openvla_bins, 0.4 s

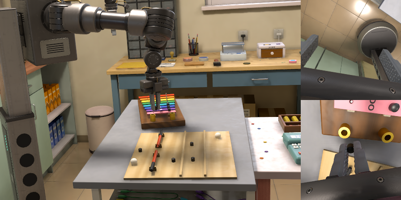R 22 30 1807, 7 96 26, 91 -17 37, 12. L -200 -371 2328, 6 96 27, 13 26 -96, 110. Base. Camera 1413, -7 -96 -27

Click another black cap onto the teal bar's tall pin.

147 100 190 128 128 128 0 128 128 128 128 128 128 255 128 128 128
